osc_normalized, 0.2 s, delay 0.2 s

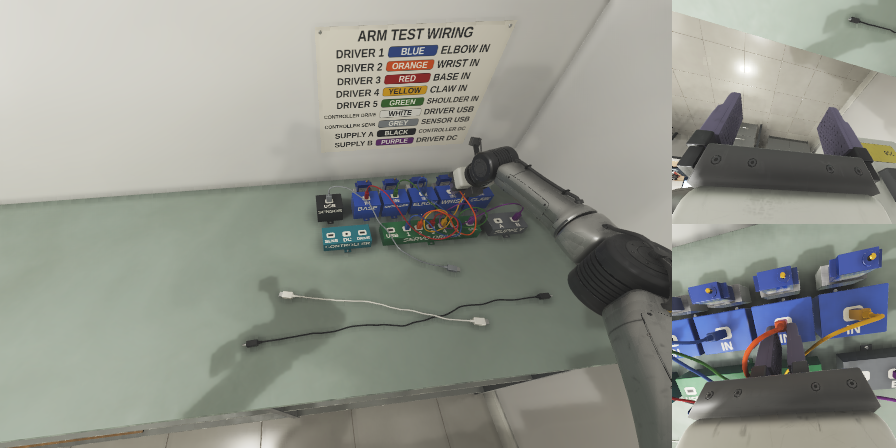R 738 -472 918, 47 -3 -88, -7 -100 0, 11. L 311 365 1218, 0 0 -100, 0 -100 0, 94. Base. Head -10 52. Camera 234 -13 1473, 61 -11 -79, -17 -98 0

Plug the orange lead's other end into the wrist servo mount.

[-0.005, -0.002, 0.043, 0.000, 0.000, 0.000, 1.00, 0.000, 0.000, 0.000, 0.000, 0.000, 0.000, -1.00, 0.000, 0.000, 0.000, 0.000, 0.000]
